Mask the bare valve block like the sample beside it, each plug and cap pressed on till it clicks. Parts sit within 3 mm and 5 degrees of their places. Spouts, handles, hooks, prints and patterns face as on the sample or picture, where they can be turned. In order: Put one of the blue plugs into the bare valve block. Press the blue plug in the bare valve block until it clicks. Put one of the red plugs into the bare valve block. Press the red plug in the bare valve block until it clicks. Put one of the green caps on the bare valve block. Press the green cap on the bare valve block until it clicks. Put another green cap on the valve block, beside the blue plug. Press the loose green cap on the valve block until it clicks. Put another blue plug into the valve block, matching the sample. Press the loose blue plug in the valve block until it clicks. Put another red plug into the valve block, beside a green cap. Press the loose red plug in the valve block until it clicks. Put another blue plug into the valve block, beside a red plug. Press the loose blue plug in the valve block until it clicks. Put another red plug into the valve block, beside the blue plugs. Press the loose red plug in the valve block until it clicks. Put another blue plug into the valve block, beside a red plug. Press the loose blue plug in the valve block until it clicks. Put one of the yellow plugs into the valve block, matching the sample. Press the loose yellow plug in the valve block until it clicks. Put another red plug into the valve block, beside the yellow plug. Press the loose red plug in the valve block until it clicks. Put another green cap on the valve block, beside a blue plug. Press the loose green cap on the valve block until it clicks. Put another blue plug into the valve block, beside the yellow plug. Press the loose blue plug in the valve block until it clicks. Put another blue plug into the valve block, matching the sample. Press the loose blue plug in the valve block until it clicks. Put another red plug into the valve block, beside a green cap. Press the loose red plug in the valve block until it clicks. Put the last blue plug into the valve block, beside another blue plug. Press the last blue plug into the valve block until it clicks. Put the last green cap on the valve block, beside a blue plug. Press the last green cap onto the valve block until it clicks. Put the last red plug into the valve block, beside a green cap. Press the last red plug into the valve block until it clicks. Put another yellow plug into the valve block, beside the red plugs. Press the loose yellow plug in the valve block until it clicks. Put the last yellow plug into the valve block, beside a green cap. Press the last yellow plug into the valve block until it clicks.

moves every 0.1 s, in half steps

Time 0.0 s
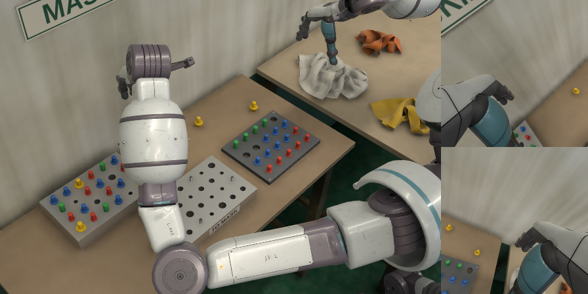C546 R569725570499600500445499583119t521486652i530630654m506630655e686699594 L449726502500600501555501416119t521514652i530370654m506370654e479746395

hold
B497502501
B491508505
B482517509
B474524513
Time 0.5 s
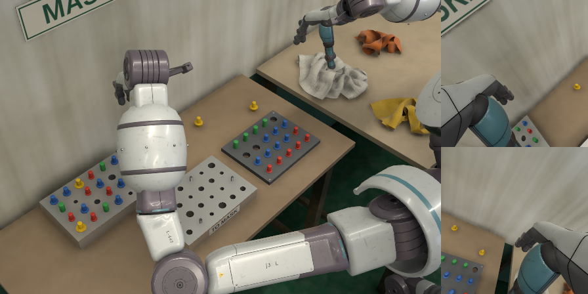C546 R566726564499600499443500582119t521486652i530630654m506630655e684699590 L448726494500600500556500417119t522514652i530370654m506370654e479746388

B468530516
B465532518
B465532517
B469528515
B475522512
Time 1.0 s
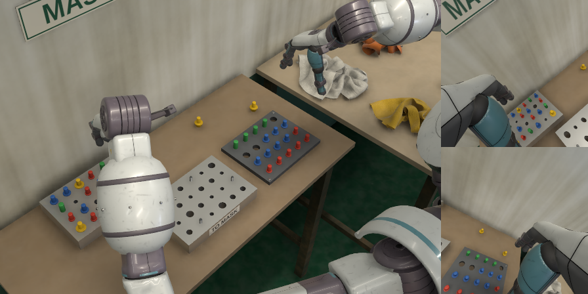C546 R554725534499600500439499579119t521486652i530630654m506630655e671699569 L441726457500600501561501421119t521514652i530370654m506370654e479746355

B483515509
B492507504
hold
hold
hold
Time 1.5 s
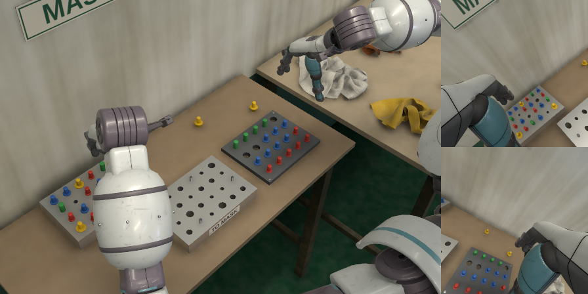C546 R553725530499600500438500578119t521486652i530630654m506630655e668699563 L440726452500600501562501421119t521514652i530370654m506370654e479746347

hold
hold
hold
hold
hold
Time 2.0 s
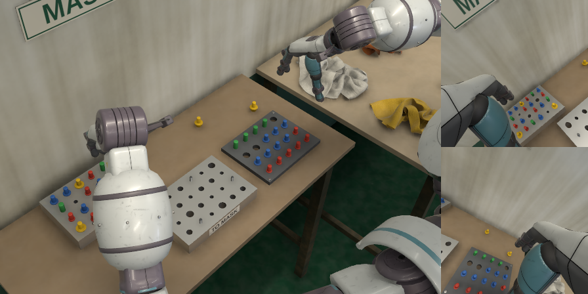C546 R553725529499600500438499578119t521486652i530630654m506630655e668699563 L440726451500600501562501422119t521514652i530370654m506370654e479746347

Rm500499500
Ri498500500m500485501
Ri495500500m500447484
Ri493500499m502429455
Ri494500499m503444445
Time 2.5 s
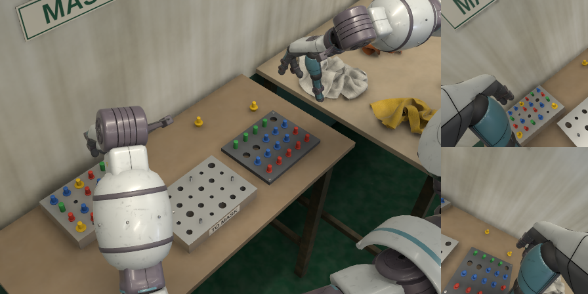C546 R553725529499600500438499578091t521486652i524629653m507567627e668699563 L440726451500600501562501422119t521514652i530370654m506370654e479746347

Rm502475458
Rm501494482
Rm500498492
Rm500500494
hold
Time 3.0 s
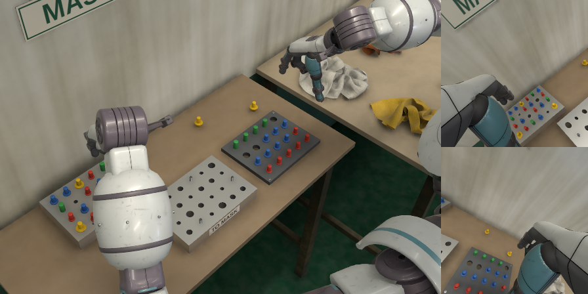C546 R553725529499600500438499578085t521486652i522629653m508554594e668699563 L440726451500600501562501422119t521514652i530370654m506370654e479746347

hold
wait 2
Li499500500m500508500
Li496500500m500540493
Li493500499m501567467
Li493500499m502563445
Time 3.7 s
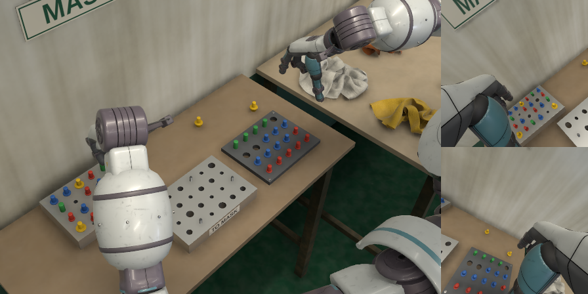C546 R553725529499600500438499578085t521486652i522629653m508555593e668699563 L440726451500600501562501422096t521514652i525371653m505424637e479746347

Lm503536452
Lm502511473
Lm500503491
Lm500501493
Lm500500495
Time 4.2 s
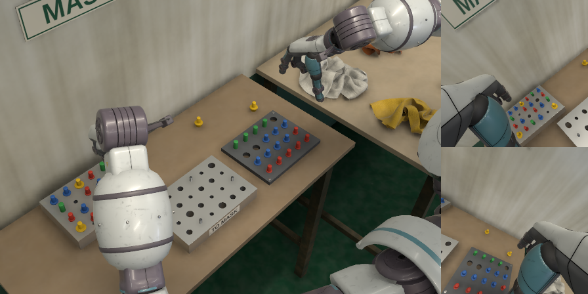C546 R553725529499600500438499578085t521486652i522629653m508555593e668699563 L440726451500600501562501422085t522514652i522370653m508446595e479746347

hold
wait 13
R498506499500498500500t500502500i499491502 L499504498500502500500t500498500i500509502
R493512498500494500500t500505501i499488502 L499510496502504501500t500495501i500512502
R491518496500492500500t500508501i500486501 L498518494502506501500t500492501i500514501
R488522495501490502500t500509501i500488500 L500524492502508501500t500491501i500512500
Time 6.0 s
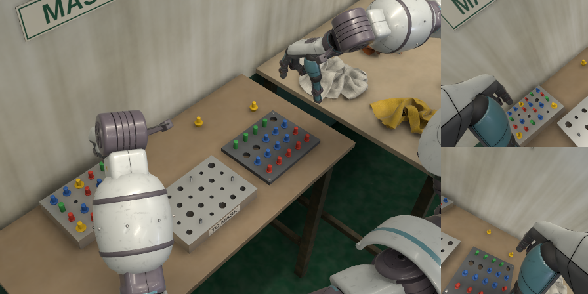C546 R552727529499600500435499576075t522491653i521617655m508555593e667701564 L440728450499600502560502420075t522509653i522382655m508445593e480746344

R484530496501488502500t500511500i500489500 L499528490504510501500t500489500i500511500
R482538496501484502500t500511500i500489500 L499532488504510501500t500489500i500511500
R478542494501482502500t500511500i500489500 L498538486507512502500t500489500i500511500
R475548492501480502500t500511500i500489500e498528507 L498544484507514502500t500489500i500511500
R473552491501476502500t500511500i500489500 L497550480507518502500t500489500i500511500
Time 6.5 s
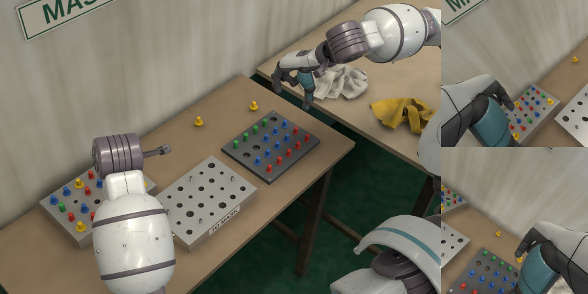C546 R546737527498600501425498566050t522507653i521600654m508555593e666707566 L439737448498600506552506415050t522493653i522400654m508445593e485744331

R471556491501474502500t500512500i501489500 L497554480509518502500t499488500i500511500
R469560492501474502500t500511500i501489500 L497556480509520504500t500489500i501511500
R469562492501474504500t500511500i501489500 L499558480509520504500t500489500i501511500
R471560491501474504500t500510500i501489500e495542505 L498560478511520503500t500490500i501511500
R471560491501474504500t500510500i500496500e497536505 L496556478511518501500t500490500i500504500e540424456
